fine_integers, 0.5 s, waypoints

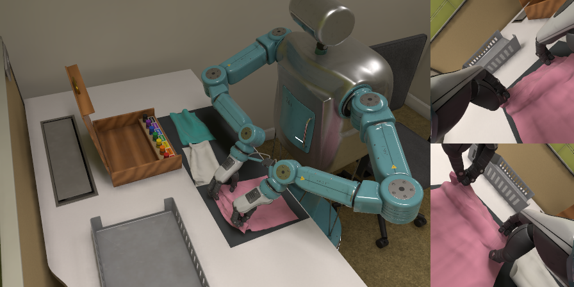R 487 110 19, 1 3 -100, 99 14 1, 48, tips 15 15 125, 21 78 126, 4 79 126. L 499 257 56, 0 -4 -100, -100 7 0, 0, tips 12 -46 121, 21 -48 124, 4 -54 125. Base. Camera 913 838 955, -35 -67 -65, -91 42 5
48695,10954,1931,-20490,-23592,-432,4837,1483,1520,12465,2119,7828,12554,411,7885,12577,49918,25746,5610,21300,-22758,398,0,1213,-4637,12057,2104,-4811,12363,445,-5382,12450,0,0,0

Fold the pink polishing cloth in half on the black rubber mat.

48723,10956,1465,-20488,-23592,-434,3222,1471,1926,12463,2119,7378,12554,408,7390,12543,49919,25747,5609,21298,-22759,399,0,1836,-6729,10961,1924,-3348,11553,463,-4521,12025,-5,9,3
